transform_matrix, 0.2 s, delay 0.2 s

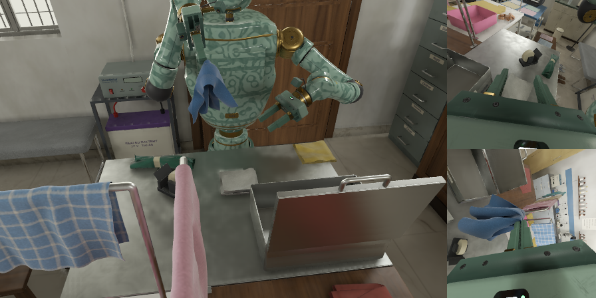R 564 -88 498, 83 21 -52, 53 0 85, 2. L 486 101 248, 31 -84 -44, -94 -35 0, 54. Base. Camera 1332 -43 769, -81 0 -59, 2 100 -3
right matrix: -0.177 0.529 0.830 0.564 0.978 -0.001 0.210 -0.088 0.112 0.849 -0.517 0.498; gripper: 0.002
left matrix: 0.153 -0.938 0.311 0.486 -0.417 -0.347 -0.840 0.101 0.896 -0.001 -0.444 0.248; gripper: 0.054
base: 0.000 0.000 0.000

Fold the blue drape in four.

right gripper: 0.003
